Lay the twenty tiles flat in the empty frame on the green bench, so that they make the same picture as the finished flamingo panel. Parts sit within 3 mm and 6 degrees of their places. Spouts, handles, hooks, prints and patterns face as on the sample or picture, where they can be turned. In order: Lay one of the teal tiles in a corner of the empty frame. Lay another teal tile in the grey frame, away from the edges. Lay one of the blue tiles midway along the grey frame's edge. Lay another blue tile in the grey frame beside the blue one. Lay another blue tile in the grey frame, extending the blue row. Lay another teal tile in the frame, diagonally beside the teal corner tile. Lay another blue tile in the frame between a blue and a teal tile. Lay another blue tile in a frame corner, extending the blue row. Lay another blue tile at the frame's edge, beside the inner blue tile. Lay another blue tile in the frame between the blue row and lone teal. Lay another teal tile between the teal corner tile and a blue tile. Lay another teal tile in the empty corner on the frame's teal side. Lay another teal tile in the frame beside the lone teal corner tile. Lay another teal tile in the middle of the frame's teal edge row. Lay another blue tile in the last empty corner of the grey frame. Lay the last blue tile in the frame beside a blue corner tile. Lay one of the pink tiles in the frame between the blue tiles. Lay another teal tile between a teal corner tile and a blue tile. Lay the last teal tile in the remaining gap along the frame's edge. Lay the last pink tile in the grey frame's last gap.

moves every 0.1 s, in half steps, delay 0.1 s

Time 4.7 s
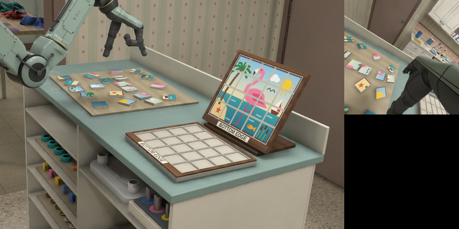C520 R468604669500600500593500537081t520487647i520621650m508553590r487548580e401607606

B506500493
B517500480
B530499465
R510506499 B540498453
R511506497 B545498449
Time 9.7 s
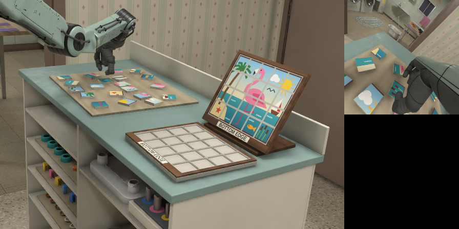C520 R442643734500600500448500585032t521521631i521591633m508553590r487548580e424589633

R503506499
R504514498
R505522496
R506526494
R505526496
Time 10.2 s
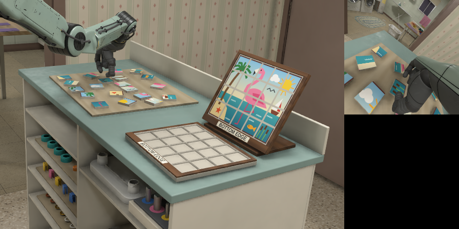C520 R443646733500600500448500585032t521521631i521591633m508553590r487548580e425589633

R503526499
R500518500500500500500
R498512499
R500506500
hold
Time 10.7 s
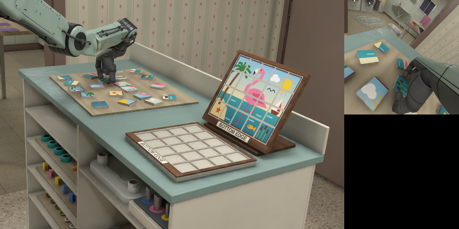C520 R443652733500600500448500585032t521521631i521591633m508553590r487548580e425588633

hold
R500500500
hold
R500502500
R500502500
hold
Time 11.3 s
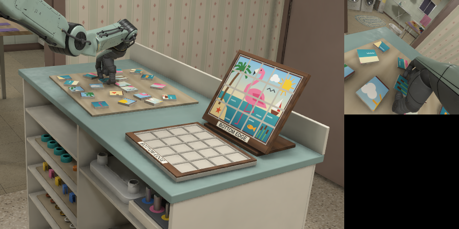C520 R443652733500600500448500585032t521521631i521591632m508553590r487548580e425588633

hold
hold
R500504500
R500506500
R499506497
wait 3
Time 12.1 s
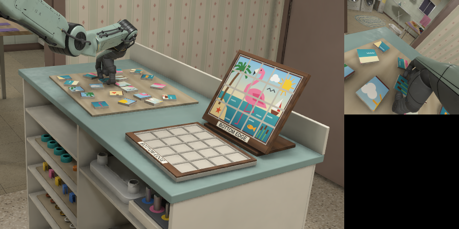C520 R443652733500600500448500585032t521521631i521591632m508553590r487548580e425588633

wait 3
Rt501500500
hold
hold
Ri500501501
hold
hold
R500502500
R500498500t499500500
hold
hold
Rt500502498i500498499
Rt501505498i501495498
hold
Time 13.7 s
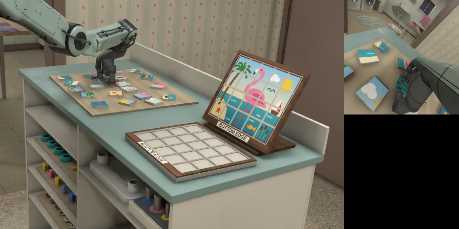C520 R443652733500600500448500585030t521523630i522590632m508553590r487548580e425588633

R500498500t500499501i500501500
Rt500502500i500497499m500500499r500500498
Rt500507499i501493498m500500496r500500496
Rt500510498i501490498
Rt501507499i501494499m500500496r500500496
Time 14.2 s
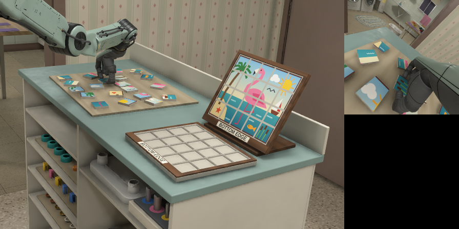C520 R443652733500600500448500585027t521525630i522588631m508553587r487548577e425588633

Rt501508497i501493497m500500496r500500496
R500494500m500500496
R501486498m500500496r500501497
R501474494500502500500t501509497i501492498m500500497
R506466487500506500500
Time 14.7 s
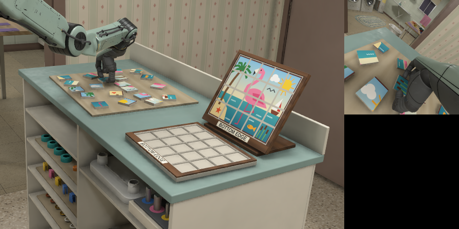C520 R443650733500600500448500585026t522525629i522588630m508553581r487549572e425589632

R512468472500514500500t501510497i502491497m500501498r500501498
R516472458500520500500
R519476450499524502500t501511497i502489497m500501498r500501498
R524482442499528502500
R526488434497532501500m500500498r499501498
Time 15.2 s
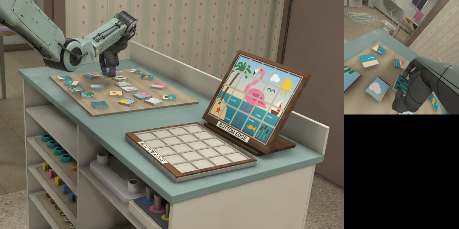C520 R447642723500600500463500593027t522525629i523588631m508554578r487550569e423603621

R528492431498534499500
R532494421500538500500
R537498405499546502500
R544500393497552501500
R546502385498556499500
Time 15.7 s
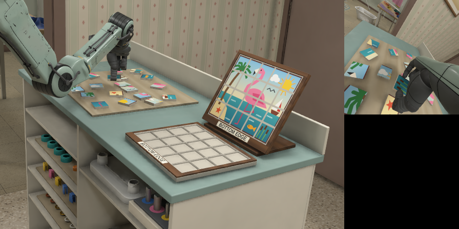C520 R456640701499600501501499600027t522525629i523588631m508554576r486551568e417618602

R549502382498558499500
R550500380497560501500
R550500380497560501500
R549502378497560501500
R551502379497560498500
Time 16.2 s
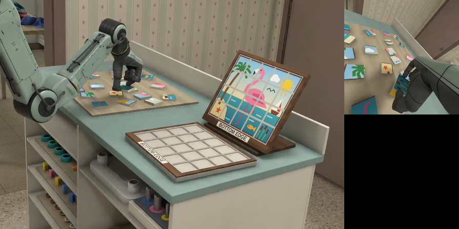C520 R470640668499600501553499585027t522525629i523588631m508554576r486551568e409628582

R550502380497558498500
R550502380497558501500
R551502379497560501500
R551502379497560501500
R551500379497560498500
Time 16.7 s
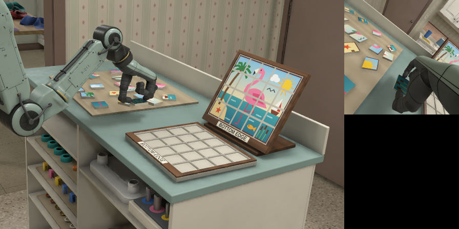C520 R483640635499600502590500543027t522525629i523588631m508554576r486551568e404631571

R549500378496560500500
R550500380497560501500
R550502380497560501500
R550502380496560500500
R551502379496560500500
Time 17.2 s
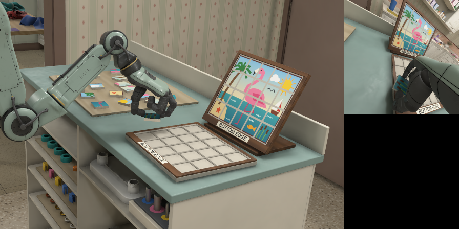C520 R497640603499600502599501488027t522525629i523588631m508554576r486551568e405631567

R551500379497560498500
R552500380498560499500
R550506380497560501500
R549508382496558500500
R546512390496554500500
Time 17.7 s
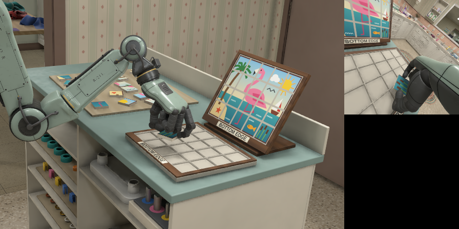C520 R510641570500600502577501437027t522525629i523588631m508554576r486551568e416629565

R540514403497548501500
R531516425498536499500
R523514451498524499500
R511510474497514501500
R506506490
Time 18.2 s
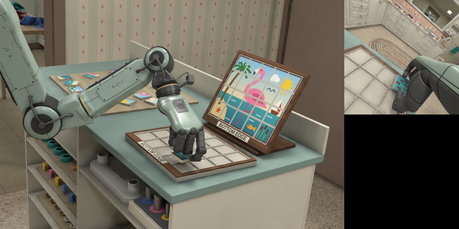C520 R519645550500600501551501414027t522525629i523588631m508554576r486551568e424626562

R502504497498502499500
hold
hold
R500508500498502499500
R501516503
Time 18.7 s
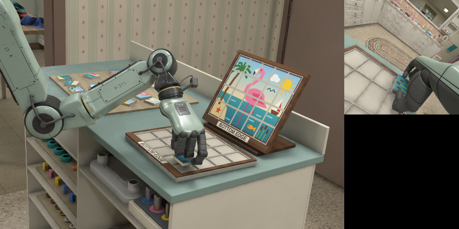C520 R519645549500600500550500413027t522525629i523588631m508554576r486551568e424626562

R501520503
R500516500500502500500
R500512500
R500508500
R500504500
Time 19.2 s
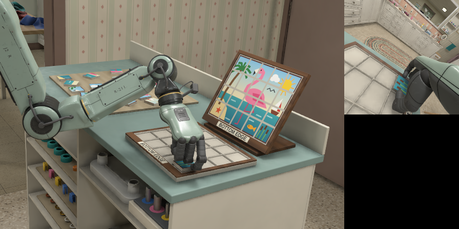C520 R520650549500600500548500412027t522525629i523588631m508554576r486551568e423627562

Rt502512496r500501500
hold
hold
R500502500t500506498i500494498
Rt499500500i500499500r500499500
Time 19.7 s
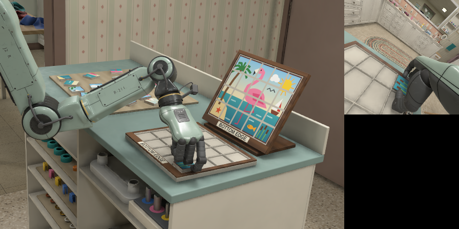C520 R520650549501600500548500412027t523525629i523588631m508554576r486552568e422627562

Rt500499500i500501500
Rt500499500
Rt500498500i500502500
Rt500498500i500502500
Ri500503501
R500500500
R500498500
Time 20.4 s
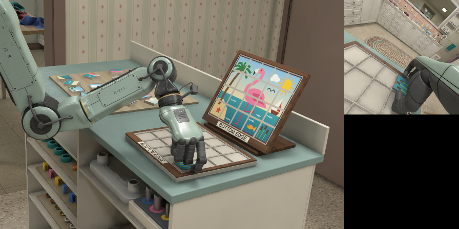C520 R519650549501600500548499412030t522522629i523589630m508554576r486551568e422627562

R500492500i499503501
R500484500
R501474503i500500499m500499504r500499503
R500468516500498500500i500498499m500499508r500499506
R499468537499494502500m500498509r501499506
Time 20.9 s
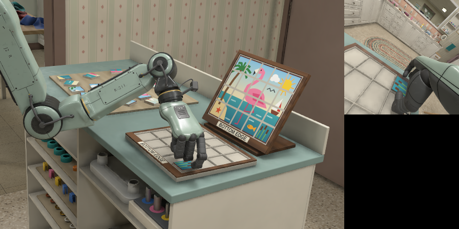C520 R519646550501600500548500412031t522522629i522591631m508553579r486550569e424626563

R498474564499490502500m500500507r501499507
R492480594500486500500m500500505r500499506
R487488614500482500500
R482496625502480501500m500500502
R479500627502480501500r500500501
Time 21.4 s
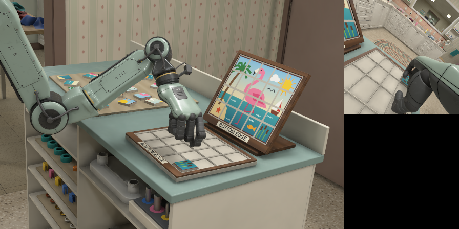C520 R518640569500600499557499418030t522522629i522590631m508552588r486549579e425625569

R472500626502480501500
R466500625502480501500
R463500623502480501500
R458500622502480501500
R456500623502482501500
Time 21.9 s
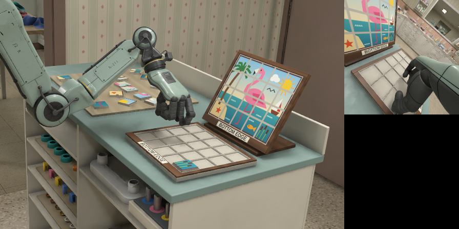C520 R508640607500600499573499432030t522522629i522590631m508552589r486549579e421624583

R452500621502482501500
R447502618502480501500
R442500614502482501500
R438500612502482501500
R435500610502482501500
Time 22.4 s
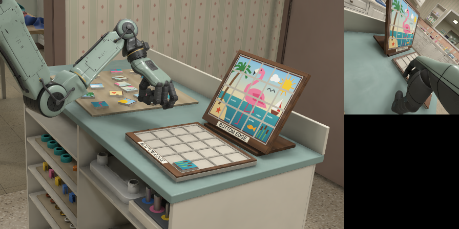C520 R493640640501600499584499445030t522522629i522590631m508552589r486549579e416622595

R431500610502482501500
R427500608502482501500
R425500604502482501500
R422500600502482501500
R419500598502482501500
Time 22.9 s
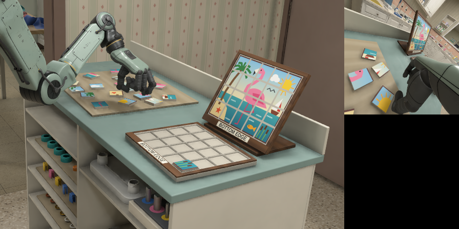C520 R473640669501600499592499460030t522522629i522590631m508552589r486549579e409617608

R414500595502482501500
R409500592503482502500
R406500588502482501500
R403498586502482501500
R401500582502484501500
